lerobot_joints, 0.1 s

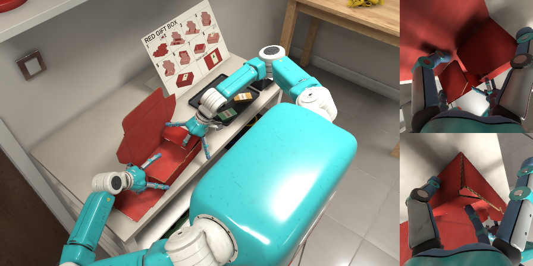R joints 65 51 -71 126 60 -62 -9, 395 -80 948, 26 42 -87, -22 90 37, 56, tips 0 -65 123, 98 0 107, 0 5 121, -99 0 106. L joints 44 53 -54 111 -89 51 53, 406 97 924, 3 -72 -69, 100 4 0, 126, tips 0 93 110, 44 0 122, 0 -77 123, -84 0 117. Torso joints 483. Base. Camera -148 447 1901, 43 -48 -76, -76 -65 -2
{"right_j1.pos": 64.8, "right_j2.pos": 51.1, "right_j3.pos": -70.8, "right_j4.pos": 125.6, "right_j5.pos": 60.1, "right_j6.pos": -62.4, "right_j7.pos": -9.1, "right_grip.pos": 45, "right_thumb_x.pos": 0.0, "right_thumb_y.pos": -64.9, "right_thumb_z.pos": 123.2, "right_index_x.pos": 97.9, "right_index_y.pos": 0.0, "right_index_z.pos": 106.8, "right_middle_x.pos": 0.0, "right_middle_y.pos": 4.7, "right_middle_z.pos": 121.4, "right_ring_x.pos": -98.5, "right_ring_y.pos": 0.0, "right_ring_z.pos": 106.3, "left_j1.pos": 44.4, "left_j2.pos": 52.5, "left_j3.pos": -54.1, "left_j4.pos": 110.9, "left_j5.pos": -89.2, "left_j6.pos": 51.0, "left_j7.pos": 53.4, "left_grip.pos": 100, "left_thumb_x.pos": 0.0, "left_thumb_y.pos": 93.3, "left_thumb_z.pos": 109.7, "left_index_x.pos": 44.3, "left_index_y.pos": 0.0, "left_index_z.pos": 122.0, "left_middle_x.pos": 0.0, "left_middle_y.pos": -76.6, "left_middle_z.pos": 122.5, "left_ring_x.pos": -83.8, "left_ring_y.pos": 0.0, "left_ring_z.pos": 117.4, "t1.pos": 482.7, "forward.pos": 0.0, "left.pos": 0.0, "turn_left.pos": 0.0}

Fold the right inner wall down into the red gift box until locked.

{"right_j1.pos": 68.5, "right_j2.pos": 45.1, "right_j3.pos": -73.9, "right_j4.pos": 123.6, "right_j5.pos": 57.7, "right_j6.pos": -72.3, "right_j7.pos": -3.4, "right_grip.pos": 49, "right_thumb_x.pos": 0.0, "right_thumb_y.pos": -64.9, "right_thumb_z.pos": 123.1, "right_index_x.pos": 98.2, "right_index_y.pos": 0.0, "right_index_z.pos": 106.6, "right_middle_x.pos": 0.0, "right_middle_y.pos": 10.7, "right_middle_z.pos": 121.4, "right_ring_x.pos": -99.9, "right_ring_y.pos": 0.0, "right_ring_z.pos": 105.1, "left_j1.pos": 43.8, "left_j2.pos": 51.8, "left_j3.pos": -54.3, "left_j4.pos": 109.8, "left_j5.pos": -89.0, "left_j6.pos": 50.5, "left_j7.pos": 52.3, "left_grip.pos": 100, "left_thumb_x.pos": 0.0, "left_thumb_y.pos": 91.4, "left_thumb_z.pos": 111.1, "left_index_x.pos": 61.3, "left_index_y.pos": 0.0, "left_index_z.pos": 121.5, "left_middle_x.pos": -1.0, "left_middle_y.pos": -71.0, "left_middle_z.pos": 125.7, "left_ring_x.pos": -83.7, "left_ring_y.pos": 0.0, "left_ring_z.pos": 117.5, "t1.pos": 482.3, "forward.pos": 0.0, "left.pos": 0.0, "turn_left.pos": 0.0}
